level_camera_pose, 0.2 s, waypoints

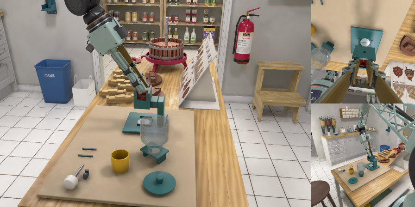R -50 391 924, 53 84 -6, 12 0 99, 24. Camera 569, 0 45 89, 100 -1 0
R487598481553584494512500599024

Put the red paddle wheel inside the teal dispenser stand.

R487598481553584494512500599039
